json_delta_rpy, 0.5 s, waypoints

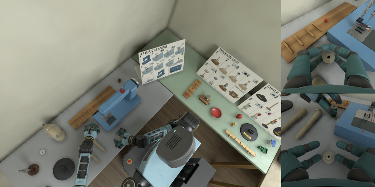R 352 98 35, 71 41 -57, 50 -87 0, 33, tips 19 -25 109, 19 25 109, -19 24 109, -19 -25 109. L 527 159 46, 54 -54 -65, -71 -71 0, 0, tips 19 7 126, 19 -5 124, -19 -19 130, -19 22 131. Base. Camera 207 194 1290, 19 -35 -92, -72 -68 12

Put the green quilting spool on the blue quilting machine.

{"right": {"grip": 0.29, "thumb": {"thumb_x": 0.0, "thumb_y": -0.2, "thumb_z": -0.1}, "index": {"index_x": 0.0, "index_y": 0.3, "index_z": -0.1}, "middle": {"middle_x": 0.0, "middle_y": 0.1, "middle_z": -0.1}, "ring": {"ring_x": 0.0, "ring_y": 0.0, "ring_z": -0.1}}, "left": {"position": {"x": -0.1, "y": -0.3, "z": 29.2}, "grip": 0.20, "thumb": {"thumb_x": 0.0, "thumb_y": 12.0, "thumb_z": 5.0}, "index": {"index_x": 0.0, "index_y": -14.4, "index_z": 6.1}, "middle": {"middle_x": 0.0, "middle_y": 0.5, "middle_z": 0.2}, "ring": {"ring_x": 0.0, "ring_y": -5.4, "ring_z": -0.3}}, "base": {"forward": 0.0, "left": -0.1, "turn_left": 0.0}}
